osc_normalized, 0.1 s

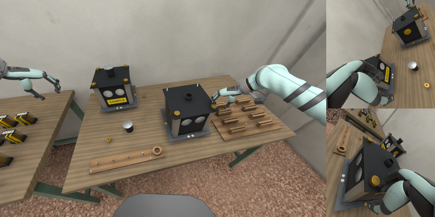R 521 -250 998, 0 1 -100, 44 90 1, 35, tips 13 17 104, 18 66 106, 4 62 106. L 439 425 1122, 0 0 -100, -82 57 0, 36, tips 13 -15 105, 18 -63 106, 3 -64 105. Base. Head 2 42. Camera 128 5 1395, 67 2 -74, 3 -100 0

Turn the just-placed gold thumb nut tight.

[-0.033, -0.007, 0.000, 0.001, -0.001, 0.092, 0.24, 0.000, 0.000, 0.000, 0.004, -0.010, -0.001, 0.000, 0.000, 0.000, 0.000, -0.004, 0.002, 0.000, 0.000, 0.000, 0.10, 0.000, 0.000, 0.000, 0.000, 0.000, 0.000, 0.000, 0.000, 0.000, 0.001, -0.002, -0.001, 0.000, 0.000]
